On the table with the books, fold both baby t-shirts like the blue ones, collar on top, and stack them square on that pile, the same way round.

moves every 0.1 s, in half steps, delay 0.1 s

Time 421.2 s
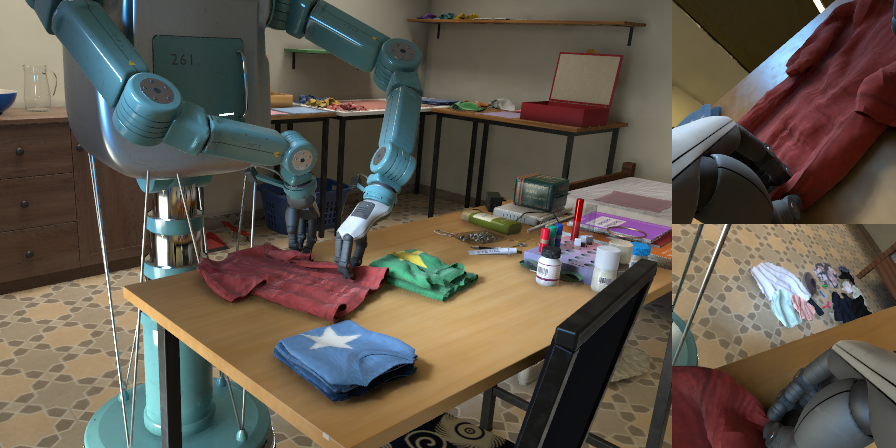C516 R485602558490597476538526589001t517542621i520557623m504559623e425528514 L513602533500600500557500582000t516455620i521442623m505443622e535509607

R497502496t501515493i500488495m500494498 L499500497i499513495m500504499
R500500496t501517492i500486494m500494498 Lt502485494i499515495m500505499
R500500496t501518492i499485494 L499500497t502484493i500516494
Rt502518492i499484494 L496500498t502483492i500517493m500506498
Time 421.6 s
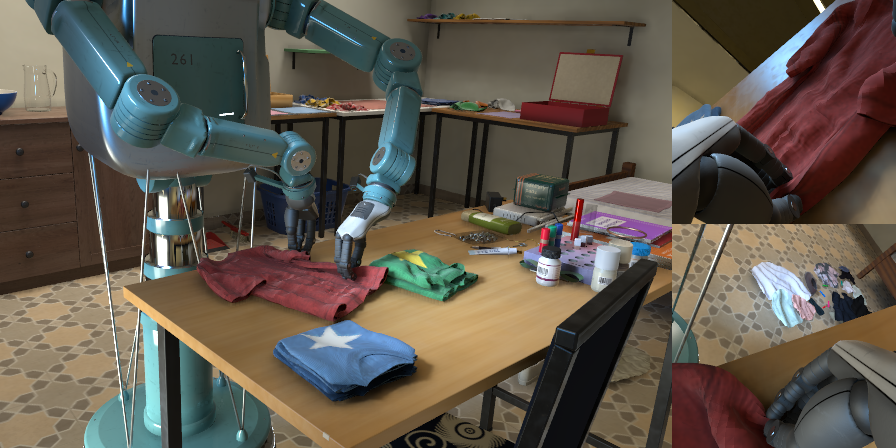C516 R485603557490597476538526589000t517545621i522557624m504554622e424529513 L513602533500600500557500582000t516455621i520442624m504444623e535510606

R497500496t502519491i499483493m501496498 Lt503481491i499519493m501506498
R497500496t502520490i499482493m501495498 L499500497i499519492
Lt503480490i499519492m501506498
Rm500494498 Li499520491
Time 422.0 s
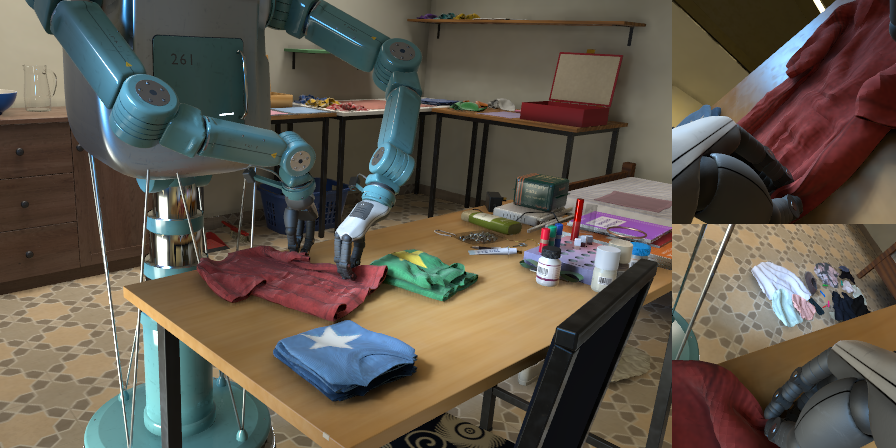C516 R485603556490597476538526589000t517545621i523556624m505554623e423529513 L512602532500600500557500582000t517455621i523443625m505446623e535510606

Rt502520490i498482492 Lt502479489m500506497
Ri498482492
Rt502521490m500494498
hold
